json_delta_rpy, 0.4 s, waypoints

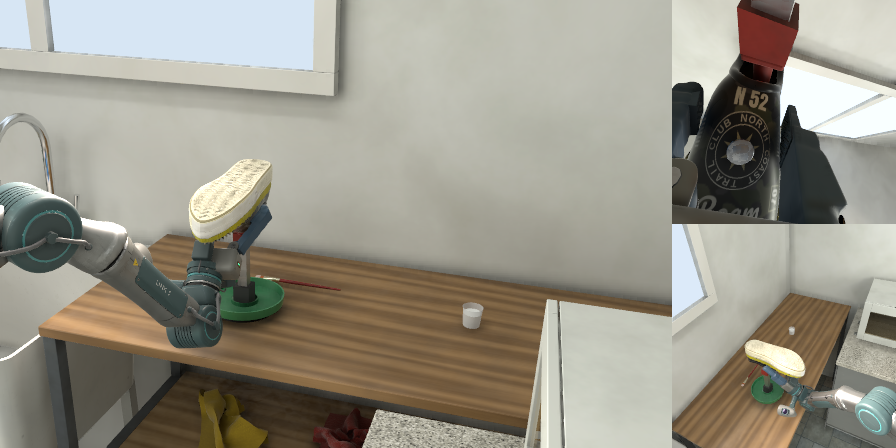R 864 -98 234, 71 26 66, -29 95 -7, 86. Base. Camera -180 -850 692, 84 40 -36, 44 -90 3

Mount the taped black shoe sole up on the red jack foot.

{"arm": {"position": {"x": -0.1, "y": 0.4, "z": -0.8}, "rotation": {"roll": 0.5, "pitch": -0.2, "yaw": 0.0}, "grip": 1.00}, "base": {"forward": -0.2, "left": 0.0, "turn_left": 0.0}}
